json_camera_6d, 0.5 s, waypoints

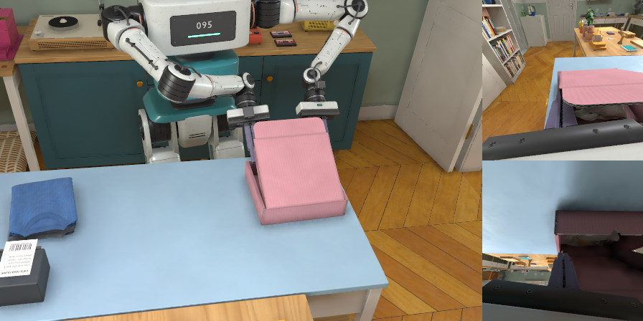R 45 -5 1492, 16 94 -30, 99 -14 6, 2. L 265 -26 1530, 13 94 -31, -96 5 -27, 3. Base. Camera 1788, 4 -78 -62
{"right": {"position": [0.045, -0.005, 1.492], "rotation": [-0.016, 0.307, 0.951, 0.988, -0.144, 0.063], "gripper": 0.002}, "left": {"position": [0.265, -0.026, 1.530], "rotation": [0.242, -0.331, -0.912, -0.961, 0.048, -0.272], "gripper": 0.003}, "base": [0.000, 0.000, 0.000]}

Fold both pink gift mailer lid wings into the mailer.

{"right": {"position": [0.041, -0.003, 1.492], "rotation": [-0.013, 0.310, 0.951, 0.989, -0.138, 0.059], "gripper": 0.017}, "left": {"position": [0.264, -0.026, 1.531], "rotation": [0.248, -0.326, -0.912, -0.961, 0.033, -0.273], "gripper": 0.005}, "base": [0.000, 0.000, 0.000]}
